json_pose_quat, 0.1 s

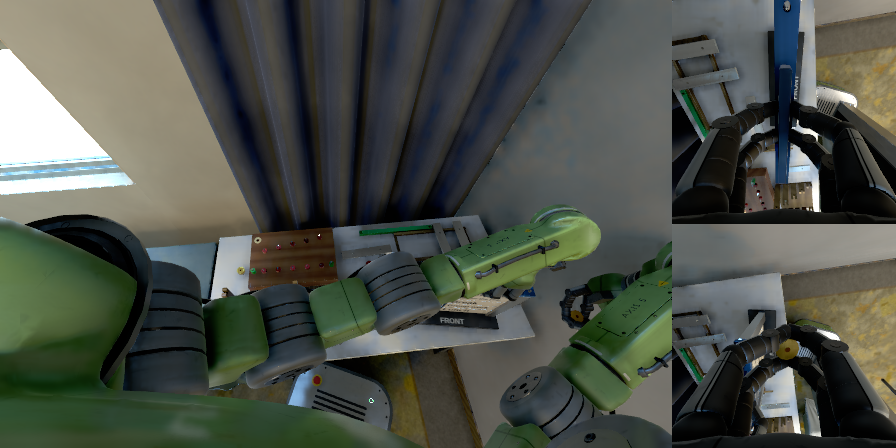R 408 -432 285, 0 0 -100, -95 -30 0, 0, tips 20 2 143, 18 8 148, -18 6 146, -18 -1 143. L 442 -269 253, 1 0 -100, -97 -24 -1, 5, tips 19 10 146, 18 -11 146, -18 -11 146, -18 10 146. Base. Camera 100 18 892, 52 17 -84, 31 -95 0
{"right": {"position": [0.408, -0.432, 0.285], "rotation": [0.000, -0.807, 0.590, 0.001], "gripper": 0.000, "thumb": [0.020, 0.002, 0.143], "index": [0.018, 0.008, 0.148], "middle": [-0.018, 0.006, 0.146], "ring": [-0.018, -0.001, 0.143]}, "left": {"position": [0.442, -0.269, 0.253], "rotation": [0.003, -0.788, 0.616, -0.005], "gripper": 0.005, "thumb": [0.019, 0.010, 0.146], "index": [0.018, -0.011, 0.146], "middle": [-0.018, -0.011, 0.146], "ring": [-0.018, 0.010, 0.146]}, "base": [0.000, 0.000, 0.000]}

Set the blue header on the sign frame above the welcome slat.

{"right": {"rotation": [-0.001, -0.807, 0.590, 0.001], "thumb": [0.019, 0.029, 0.122], "index": [0.018, -0.042, 0.103], "middle": [-0.018, -0.039, 0.107], "ring": [-0.018, 0.037, 0.110]}, "left": {"position": [0.441, -0.269, 0.248], "rotation": [0.003, -0.787, 0.616, -0.005], "gripper": 0.000, "thumb": [0.019, -0.010, 0.135], "index": [0.018, 0.020, 0.128], "middle": [-0.018, 0.020, 0.128], "ring": [-0.018, -0.021, 0.128]}}
